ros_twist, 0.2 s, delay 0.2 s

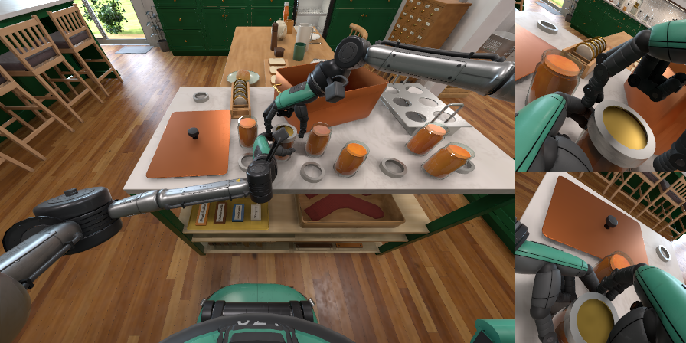R 542 -79 102, 1 -1 -100, 31 95 -1, 77, tips 15 1 124, 23 93 126, 6 93 125, -10 40 66, -21 40 59. L 543 -77 51, 58 -69 -44, -76 -64 0, 56, tips 14 -9 124, 23 -79 125, 6 -81 125, -10 -42 56, -22 -42 51. Base. Head 0 43. Camera 150 0 417, 61 0 -79, 0 -100 0

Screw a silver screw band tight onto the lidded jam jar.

right_twist: {linear: {x: 0.000, y: 0.001, z: 0.001}, angular: {x: 0.00, y: -0.03, z: 1.98}}
right_gripper: {position: 0.078}
right_thumb: {thumb_x: 0.000, thumb_y: 0.000, thumb_z: 0.000}
right_index: {index_x: 0.000, index_y: 0.000, index_z: 0.000}
right_middle: {middle_x: 0.000, middle_y: 0.000, middle_z: 0.000}
right_ring: {ring_x: 0.000, ring_y: 0.000, ring_z: 0.000}
right_little: {little_x: 0.000, little_y: 0.000, little_z: 0.000}
left_twist: {linear: {x: 0.000, y: 0.000, z: 0.000}, angular: {x: 0.00, y: 0.00, z: 0.00}}
left_gripper: {position: 0.041}
left_thumb: {thumb_x: 0.000, thumb_y: 0.000, thumb_z: 0.000}
left_index: {index_x: 0.000, index_y: 0.000, index_z: 0.000}
left_middle: {middle_x: 0.000, middle_y: 0.000, middle_z: 0.000}
left_ring: {ring_x: 0.000, ring_y: 0.000, ring_z: 0.000}
left_little: {little_x: 0.000, little_y: 0.000, little_z: 0.000}
cmd_vel: {linear: {x: 0.000, y: 0.000}, angular: {z: 0.00}}
head: {pan: 0.00, tilt: 0.00}
